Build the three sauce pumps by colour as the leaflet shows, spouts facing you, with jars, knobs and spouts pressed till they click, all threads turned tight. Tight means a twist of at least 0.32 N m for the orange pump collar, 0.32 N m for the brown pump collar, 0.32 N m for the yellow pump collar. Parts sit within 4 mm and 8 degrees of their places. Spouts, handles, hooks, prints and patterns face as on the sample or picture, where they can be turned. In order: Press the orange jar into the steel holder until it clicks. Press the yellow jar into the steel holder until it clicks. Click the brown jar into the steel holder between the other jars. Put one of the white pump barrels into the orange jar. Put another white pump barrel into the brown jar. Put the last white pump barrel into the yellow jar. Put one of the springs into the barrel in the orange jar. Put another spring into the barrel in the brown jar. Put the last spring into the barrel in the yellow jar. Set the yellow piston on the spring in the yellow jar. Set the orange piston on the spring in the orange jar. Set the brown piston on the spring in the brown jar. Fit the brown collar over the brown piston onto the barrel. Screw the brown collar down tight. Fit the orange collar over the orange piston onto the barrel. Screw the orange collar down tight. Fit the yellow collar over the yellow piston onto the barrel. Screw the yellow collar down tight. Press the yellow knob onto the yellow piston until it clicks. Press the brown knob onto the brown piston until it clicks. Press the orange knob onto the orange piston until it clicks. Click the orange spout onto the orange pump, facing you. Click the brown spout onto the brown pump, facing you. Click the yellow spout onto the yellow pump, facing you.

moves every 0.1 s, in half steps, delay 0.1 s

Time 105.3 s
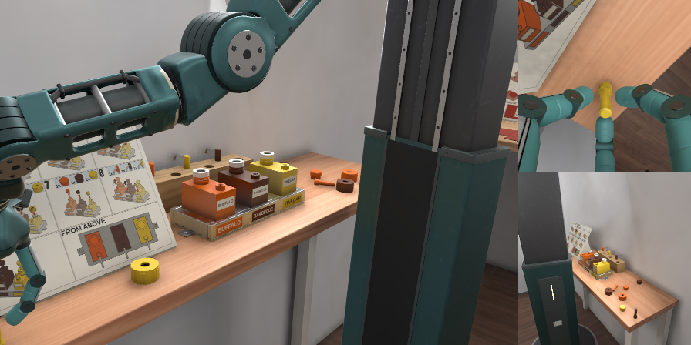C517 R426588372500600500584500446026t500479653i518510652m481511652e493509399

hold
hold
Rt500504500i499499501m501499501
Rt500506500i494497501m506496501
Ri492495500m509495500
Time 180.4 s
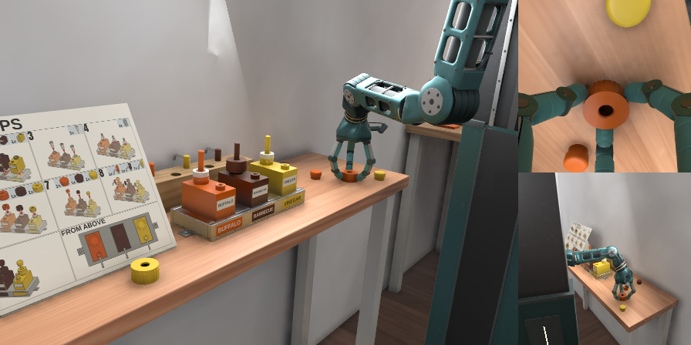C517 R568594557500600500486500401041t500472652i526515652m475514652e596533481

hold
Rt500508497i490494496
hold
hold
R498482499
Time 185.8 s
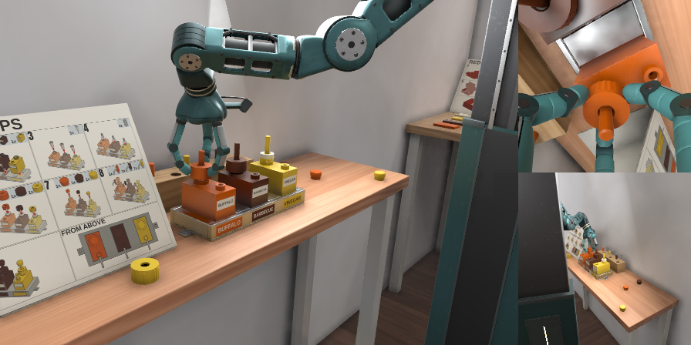C517 R477569476500600500483500401038t500474652i525514652m476514652e539507465

hold
hold
R500496500t500506498i492497497m509495496
R501496498t500502499i497499499m503498499
R501498498t500499500i501500500m499500500
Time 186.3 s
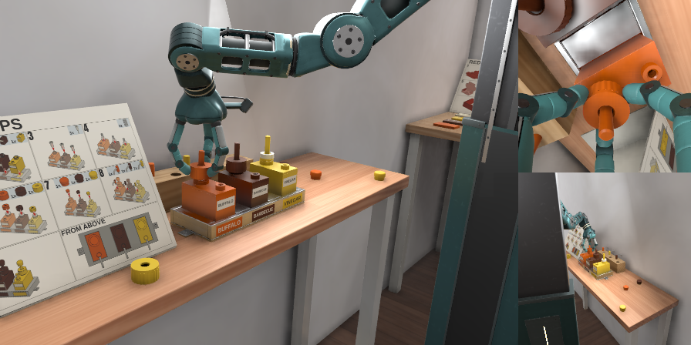C517 R477569476501600500481500402039t500474652i525514652m476514652e538506465

R501500496499498502500t500499500i501501500m499501500
R502502491500486500500t500498500i502501500m498501500
R501502486500470500500t500498500i502501500m498501500
R502500481500462500500t500494500i505503500m495503500
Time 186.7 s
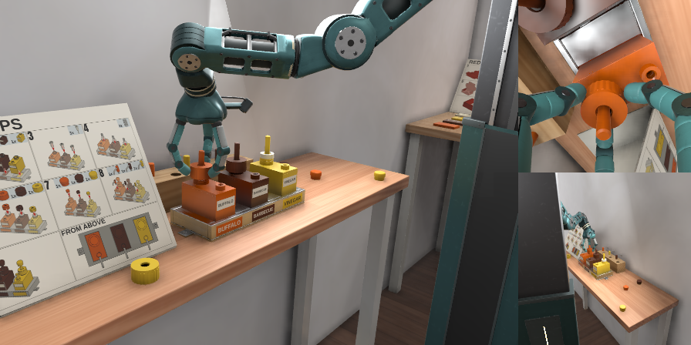C517 R477569475501600500487500401044t500470652i526515652m474515652e539507465

R502500477500460500500t500488499i510506500m491505500
R504500475500460500500t500482499i514508500m487508500
R506502475500460500500t500478498i517510500m484509500
R510502477499458502500t500476498i517510501m483510500
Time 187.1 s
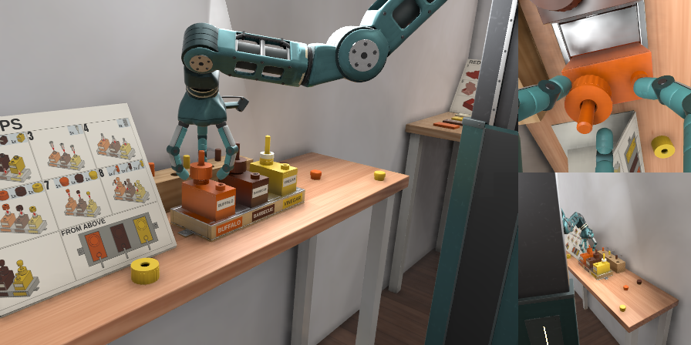C517 R478569471501600500515500401071t500453652i537521652m464521652e544512463

R514502481499460502500t500478498i517510500m483510500
R518500489500460500500t500486501i517510500m483510500
R519498492500464500500t500490502i517510500m483510500
R512500494500474500500t500492502i514508500m486508500
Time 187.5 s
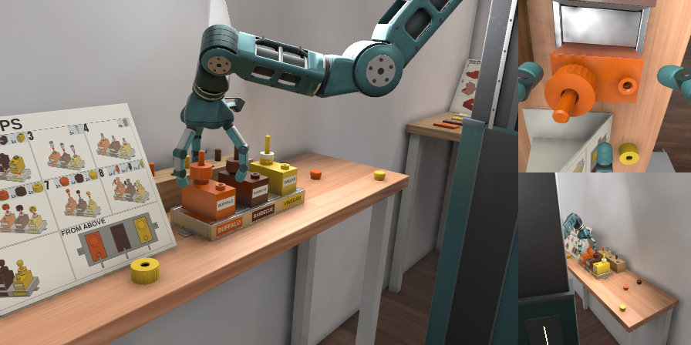C517 R481569467500600501543500410119t500428651i558533653m444532653e552517463

R506502495500486500500t500493501i508504500
R502500497498494499500
Rt500499500
R500500500500500500500t500501500
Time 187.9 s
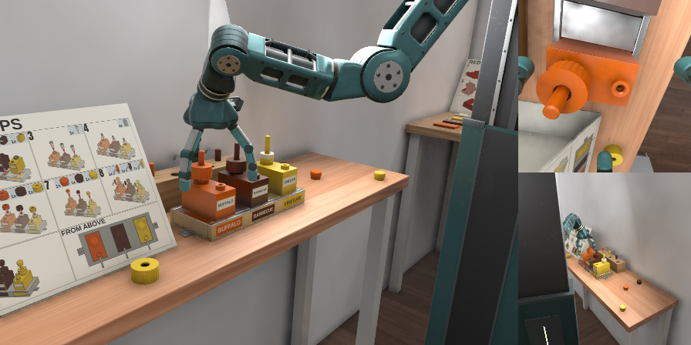C517 R482569466501600500551500414141t500420653i568539653m433539653e555520463

hold
R501500498
R508500489
R517500478
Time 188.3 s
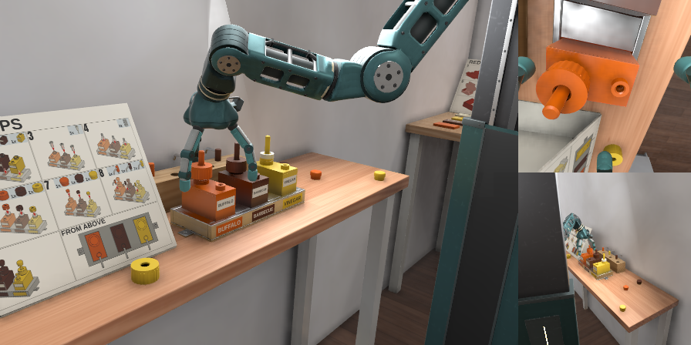C517 R482569466500600500551500414140t500421653i568539653m432539653e555520463

R525500484
R529500494
R535500496t500505502
R537500487t500507502
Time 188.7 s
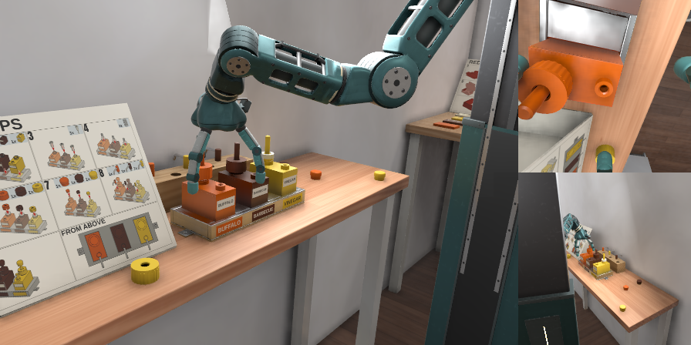C517 R487570464500600500551500414144t500416651i568539653m432539653e559522462

R531500478t500508502
R523500470t500509502
R509500464t500509502
R499500462t500508502
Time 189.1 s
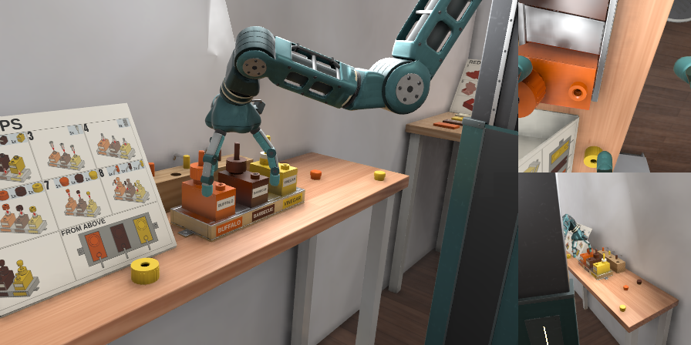C517 R493570461500600500550500414141t500420652i568539653m432539653e564524462

R487500463t500506501
R478500466t500503501
R471500476t500499500
R468500483
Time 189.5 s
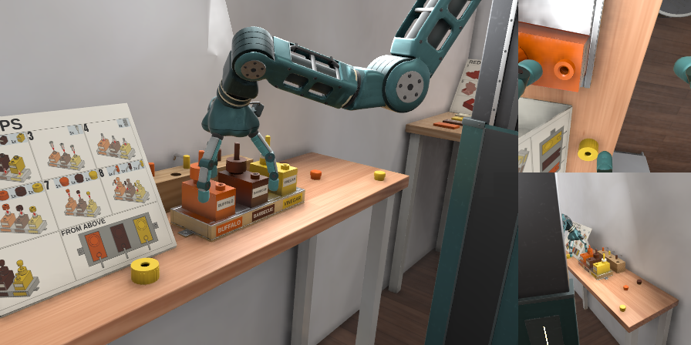C517 R491570454500600501550500414136t500427654i568539653m432539653e562523459

R466502495t500496499
R466500505t500495499
R470500517t500493498
R475500526t500491498
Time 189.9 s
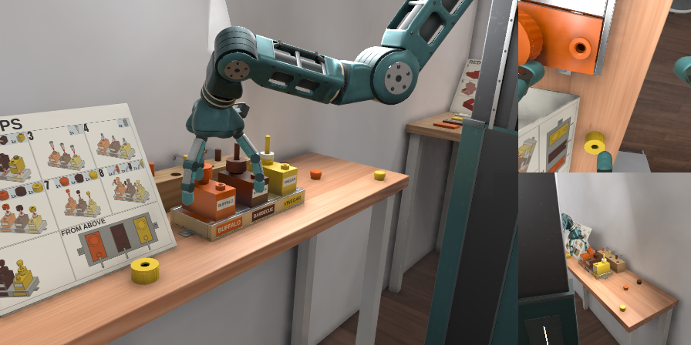C517 R485570452501600500551500414135t500429654i568539653m432539653e556520457

R484500535t500489497
R493500542t500487497
R507500545t500488497
R519500544t500490497
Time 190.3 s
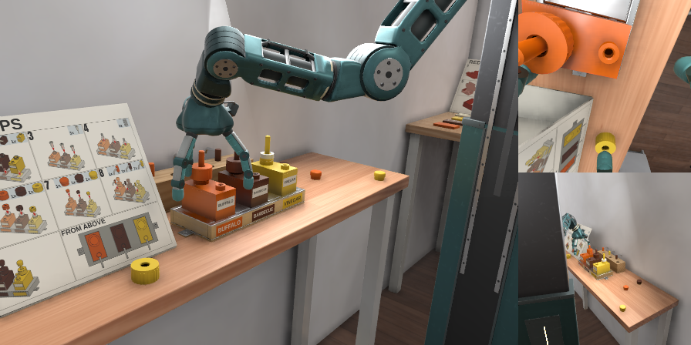C517 R480570457500600500553500415140t500422653i568539653m432539653e554518459

R531498533
R534498521
R534502508t500502501
R531502498t500504501
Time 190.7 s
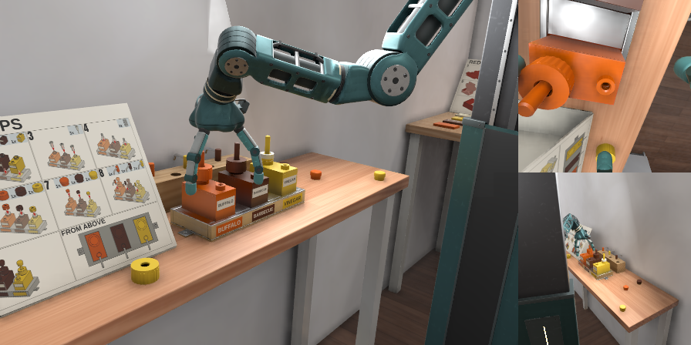C517 R486570464500600500551500414145t500414650i568539653m432539653e558521462

R530502490t500506502
R529502482t500507502
R522500474t500509503
R513500465t500511503
